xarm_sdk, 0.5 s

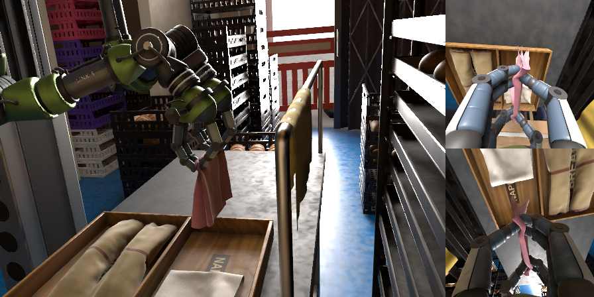R 454 -134 228, 0 0 -100, -100 9 0, 0, tips 0 -7 142, 12 8 145, -12 8 145. L 456 -30 230, 0 0 -100, 100 0 0, 0, tips 0 6 143, 12 -8 145, -12 -8 145. Base. Camera 719 -800 470, -29 91 -29, 96 28 -8
right.set_servo_cartesian([454.3, -134.3, 228.3, -179.7, 0.0, -95.1])
right.set_gripper_position(0)
right.move_thumb(0.0, -6.8, 141.8)
right.move_index(11.5, 8.5, 144.7)
right.move_middle(-11.5, 7.8, 144.6)
left.set_servo_cartesian([455.5, -30.3, 229.6, 179.9, 0.2, 90.2])
left.set_gripper_position(0)
left.move_thumb(0.0, 6.3, 143.3)
left.move_index(11.5, -7.5, 145.3)
left.move_middle(-11.5, -7.8, 145.2)
base.move(0.0, 0.0, 0.0)

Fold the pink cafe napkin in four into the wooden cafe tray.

right.set_servo_cartesian([433.4, -158.0, 223.6, -180.8, -0.4, -95.7])
right.move_thumb(0.0, -2.5, 139.9)
right.move_index(11.5, 2.9, 142.4)
right.move_middle(-11.5, 3.0, 142.6)
left.set_servo_cartesian([433.6, -52.7, 225.1, 180.9, 0.0, 90.8])
left.move_thumb(0.0, -1.0, 140.1)
left.move_index(11.5, -1.0, 143.0)
left.move_middle(-11.5, -1.5, 143.0)
base.move(0.0, 0.1, 0.0)
